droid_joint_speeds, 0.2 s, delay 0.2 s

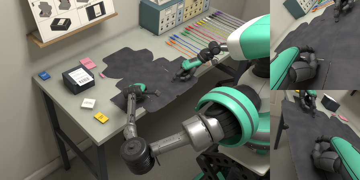R joints 41 64 -48 119 77 -45 -6, 449 -132 846, -1 20 -98, 65 74 14, 0, tips 33 78 94, 28 115 119, 5 40 64, -10 37 59, -22 37 55. L joints 58 60 -64 109 80 -42 -8, 502 129 846, 3 -17 -98, -64 75 -15, 0, tips 33 -78 95, 27 -115 119, 5 -40 64, -10 -38 59, -22 -37 55. Torso joints 230. Base. Camera -211 848 1862, 53 -50 -68, -69 -73 0

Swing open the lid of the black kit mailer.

[-0.18, 0.30, 0.02, 0.33, -0.09, 0.19, 0.17, 1.00, 0.000, 0.000, 0.000, -0.001, -0.009, 0.002, 0.000, 0.000, 0.000, 0.000, 0.000, 0.000, 0.000, 0.000, 0.000, -0.14, 0.25, 0.01, 0.36, -0.14, 0.11, 0.20, 1.00, 0.000, 0.000, 0.000, -0.003, 0.014, 0.007, 0.000, 0.000, 0.000, 0.000, 0.000, 0.000, 0.000, 0.000, 0.000, 0.000, 0.000, 0.000, 0.00]
